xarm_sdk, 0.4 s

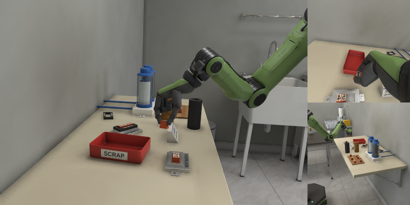R 596 -361 126, 30 17 -94, 42 -91 -4, 5, tips 15 34 124, 15 63 125, 7 44 63, -10 43 56. Base. Camera 1110 226 376, -60 -76 -24, -79 62 4
arm.set_servo_cartesian([595.7, -360.8, 125.8, -177.8, -20.2, 24.0])
arm.set_gripper_position(44)
arm.move_thumb(15.2, 33.6, 123.9)
arm.move_index(15.2, 63.1, 124.9)
arm.move_middle(6.9, 44.1, 63.2)
arm.move_ring(-10.3, 42.6, 56.1)
base.move(0.0, 0.0, 0.0)

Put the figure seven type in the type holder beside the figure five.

arm.set_servo_cartesian([579.9, -317.9, 77.9, -181.3, -11.1, 45.9])
arm.set_gripper_position(0)
arm.move_thumb(16.9, 48.9, 119.1)
arm.move_index(18.3, 48.3, 120.0)
arm.move_middle(6.8, 44.1, 63.9)
arm.move_ring(-10.2, 42.2, 56.4)
